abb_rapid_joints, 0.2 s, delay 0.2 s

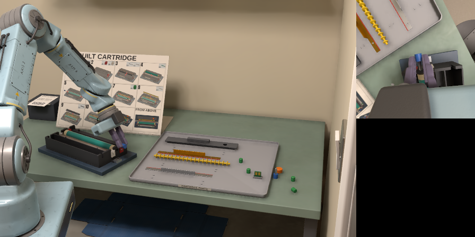R joints -92 46 -31 107 -27 48 105, 315 402 859, 43 -34 -84, -63 -78 0, 12. Torso joints 491. Base. Camera 447 -1078 1529, 3 93 -37, 100 -4 -2
MoveAbsJ [-91.6,46.4,-31.3,107.1,-27.4,48.5,105.1], vmax, fine, tool0;
g_MoveTo 12.4;
Set_torso [490.8];
Set_base [0.0,0.0,0.0];

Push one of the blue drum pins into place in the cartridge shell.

MoveAbsJ [-91.6,46.8,-31.2,107.0,-27.2,48.2,105.4], vmax, fine, tool0;
g_MoveTo 6.8;
Set_base [0.0,0.1,0.0];
